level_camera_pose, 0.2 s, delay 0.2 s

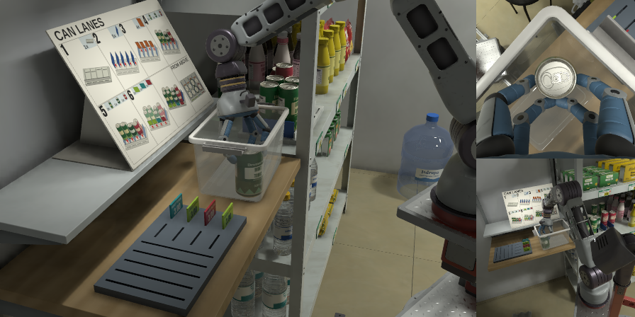R 11 503 1057, 16 93 -32, -89 0 -45, 59, tips 19 -36 146, 18 38 146, -18 6 140, -18 -5 140. Base. Camera 600, 0 44 90, 100 1 0
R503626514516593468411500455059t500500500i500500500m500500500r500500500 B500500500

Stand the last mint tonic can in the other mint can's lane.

R503612514516593468411500455044t500527492i500462488m500484493r500517491
